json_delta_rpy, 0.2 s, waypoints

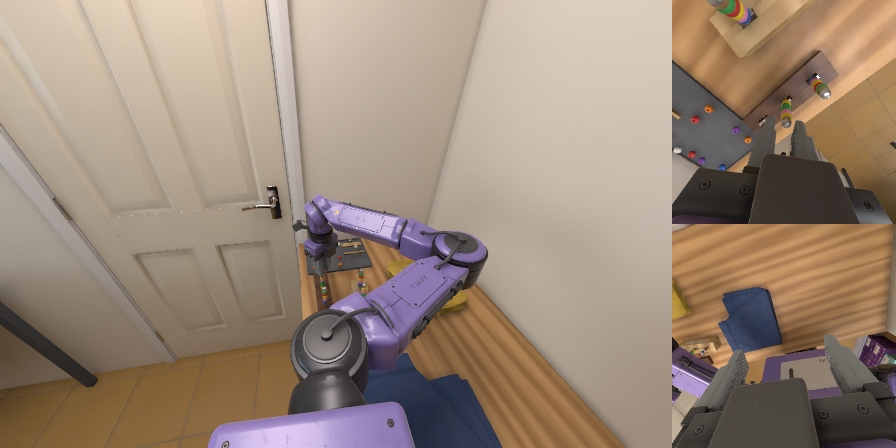R 355 46 496, 0 0 -100, 0 -100 0, 94. L 71 612 126, 0 0 -100, -75 -66 0, 22. Base. Head 84 33. Camera 60 89 634, 9 83 -55, 99 -10 0

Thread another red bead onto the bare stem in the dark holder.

{"right": {"position": {"x": -0.1, "y": 0.2, "z": 0.1}}, "left": {"position": {"x": 16.2, "y": 38.7, "z": 21.8}}}
